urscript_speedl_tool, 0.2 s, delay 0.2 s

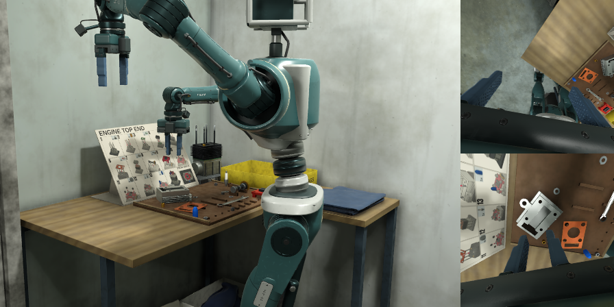R -204 319 1782, 0 100 1, 97 0 -24, 30. L -312 47 1325, 0 100 0, 24 0 97, 110. Base. Camera 1330, 0 18 98, 100 -2 0

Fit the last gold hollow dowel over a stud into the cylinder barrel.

speedl(in_tool([-0.169, -0.017, 0.188, -0.01, 0.02, -0.18]), a=5) # right
rq_move(186) # right
speedl(in_tool([0.000, 0.000, 0.000, 0.00, 0.00, 0.00]), a=5) # left
rq_move(0) # left
set_base([0.000, 0.000, 0.00])
